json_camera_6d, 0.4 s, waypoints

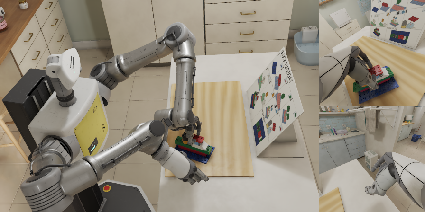R 131 214 1175, 57 35 74, 53 53 -66, 33, tips 13 17 134, 16 85 135, 7 47 80, -11 43 71. L 155 133 1487, 33 75 57, -46 66 -60, 15, tips 16 -28 122, 18 -69 123, 7 -49 68, -11 -46 61. Camera 1216, -11 -73 -68
{"right": {"position": [0.131, 0.214, 1.175], "rotation": [0.627, -0.770, -0.119, 0.529, 0.533, -0.660], "gripper": 0.033, "thumb": [0.013, 0.017, 0.134], "index": [0.016, 0.085, 0.135], "middle": [0.007, 0.047, 0.080], "ring": [-0.011, 0.043, 0.071]}, "left": {"position": [0.155, 0.133, 1.487], "rotation": [0.826, 0.059, -0.561, -0.455, 0.657, -0.601], "gripper": 0.015, "thumb": [0.016, -0.028, 0.122], "index": [0.018, -0.069, 0.123], "middle": [0.007, -0.049, 0.068], "ring": [-0.011, -0.046, 0.061]}}

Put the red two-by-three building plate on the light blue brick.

{"right": {"position": [0.132, 0.214, 1.175], "rotation": [0.628, -0.770, -0.118, 0.528, 0.533, -0.661], "gripper": 0.033, "thumb": [0.013, 0.017, 0.134], "index": [0.016, 0.085, 0.135], "middle": [0.007, 0.047, 0.079], "ring": [-0.011, 0.043, 0.071]}, "left": {"position": [0.154, 0.129, 1.483], "rotation": [0.826, 0.060, -0.561, -0.456, 0.657, -0.601], "gripper": 0.020, "thumb": [0.015, -0.024, 0.121], "index": [0.018, -0.074, 0.123], "middle": [0.007, -0.049, 0.068], "ring": [-0.011, -0.046, 0.061]}}
